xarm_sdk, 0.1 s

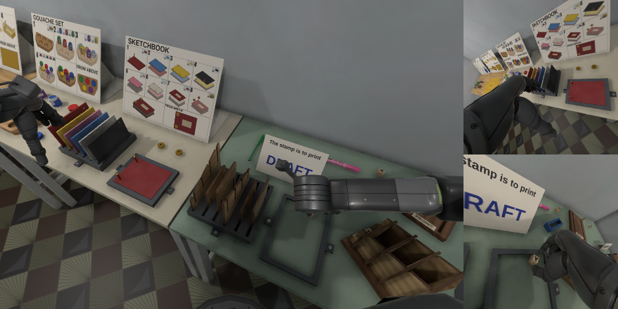R 321 -313 39, -1 0 -100, 37 -93 0, 16, tips 15 25 124, 15 68 125, 7 44 74, -9 40 65, -21 39 59. L 486 293 282, 0 0 -100, -100 0 0, 96, tips 15 12 123, 21 -106 124, 4 -106 125, -13 -107 122, -28 -104 102. Base. Camera 73 -16 633, 63 -13 -76, -21 -98 0
right.set_servo_cartesian([320.7, -312.8, 39.0, -180.0, 0.3, 21.7])
right.set_gripper_position(140)
right.move_thumb(15.1, 24.9, 123.7)
right.move_index(15.3, 67.6, 125.0)
right.move_middle(6.6, 43.8, 73.6)
right.move_ring(-9.3, 40.3, 65.4)
right.move_little(-21.4, 38.7, 59.2)
left.set_servo_cartesian([486.0, 292.7, 282.2, 179.9, 0.0, -90.0])
left.set_gripper_position(850)
left.move_thumb(15.0, 12.0, 123.1)
left.move_index(21.1, -105.7, 124.2)
left.move_middle(4.0, -106.2, 125.3)
left.move_ring(-12.5, -106.9, 121.5)
left.move_little(-28.1, -104.4, 102.2)
base.move(0.0, 0.0, 0.0)

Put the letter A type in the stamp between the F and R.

right.set_servo_cartesian([323.3, -313.1, 23.2, -180.0, 0.2, 21.7])
right.set_gripper_position(117)
right.move_thumb(15.1, 27.9, 123.7)
right.move_index(15.3, 63.6, 125.0)
right.move_middle(5.6, 43.8, 73.6)
right.move_ring(-10.3, 40.3, 65.6)
right.move_little(-20.4, 38.7, 59.5)
left.set_servo_cartesian([485.7, 292.6, 282.3, 180.0, 0.0, -90.0])
base.move(0.0, -0.2, 0.0)
